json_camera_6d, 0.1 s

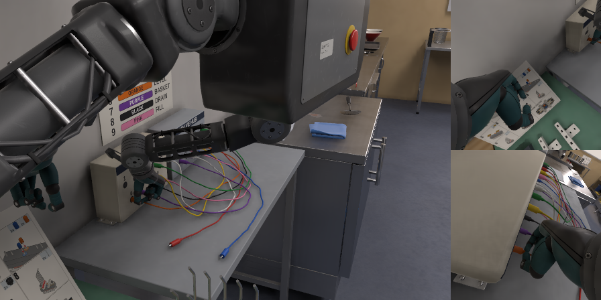R -242 160 1252, -24 92 31, 49 -16 86, 0, tips 17 38 107, 19 53 108, 6 45 63, -10 43 56. L -325 114 779, 18 95 27, 82 1 -58, 8, tips 17 -30 107, 18 -64 108, 6 -44 74, -10 -40 66. Base. Camera 672, 0 -92 -39
{"right": {"position": [-0.242, 0.160, 1.252], "rotation": [-0.840, -0.357, 0.408, 0.486, -0.164, 0.858], "gripper": 0.000, "thumb": [0.017, 0.038, 0.107], "index": [0.019, 0.053, 0.108], "middle": [0.006, 0.045, 0.063], "ring": [-0.010, 0.043, 0.056]}, "left": {"position": [-0.325, 0.114, 0.779], "rotation": [0.550, -0.326, 0.769, 0.816, 0.011, -0.579], "gripper": 0.008, "thumb": [0.017, -0.030, 0.107], "index": [0.018, -0.064, 0.108], "middle": [0.006, -0.044, 0.074], "ring": [-0.010, -0.040, 0.066]}, "base": [0.000, 0.000, 0.000]}

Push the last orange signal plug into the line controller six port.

{"right": {"position": [-0.240, 0.160, 1.252], "rotation": [-0.841, -0.355, 0.409, 0.487, -0.165, 0.857], "gripper": 0.000, "thumb": [0.018, 0.037, 0.105], "index": [0.019, 0.057, 0.106], "middle": [0.006, 0.042, 0.068], "ring": [-0.010, 0.042, 0.061]}, "left": {"position": [-0.324, 0.115, 0.779], "rotation": [0.550, -0.327, 0.769, 0.815, 0.011, -0.579], "gripper": 0.009, "thumb": [0.017, -0.029, 0.107], "index": [0.017, -0.064, 0.108], "middle": [0.006, -0.044, 0.074], "ring": [-0.010, -0.040, 0.066]}, "base": [0.000, 0.000, 0.000]}
